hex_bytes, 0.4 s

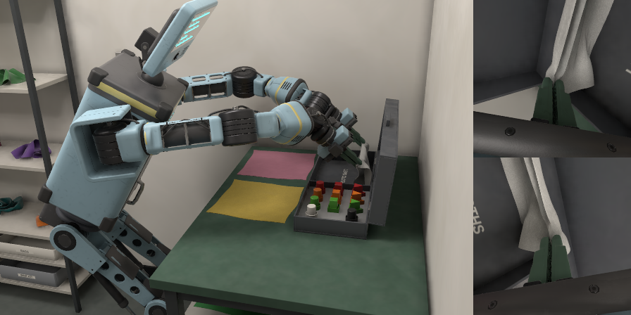R 353 613 1431, 73 68 -2, 66 -72 -21, 2. L 408 612 1616, 74 68 -1, -66 72 21, 2. Base. Camera 718, -2 37 93, 100 5 0

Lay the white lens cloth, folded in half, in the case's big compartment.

80B6EC7A693D80C84DFFF7F29267A56C4807844FFF800800800
